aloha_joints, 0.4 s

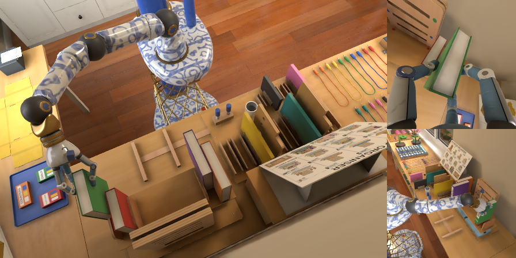R joints 77 70 94 47 125 -63 -122, 618 -470 389, 76 0 -65, 3 -100 3, 30, tips 0 -35 146, 13 10 143, -14 10 143. Torso joints 519. Base. Camera 929 -170 1129, -42 9 -90, 39 92 -9
[1.336, 1.224, 1.647, 0.821, 2.179, -1.093, -2.123, 0.21, 0.000, -0.035, 0.146, 0.013, 0.010, 0.143, -0.014, 0.010, 0.143, 0.519, 0.000, 0.000, 0.000]

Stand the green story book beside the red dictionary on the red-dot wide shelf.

[1.371, 1.235, 1.646, 0.887, 2.174, -1.060, -2.102, 0.10, 0.000, -0.007, 0.134, 0.015, -0.007, 0.139, -0.015, -0.006, 0.139, 0.519, 0.000, 0.000, 0.000]
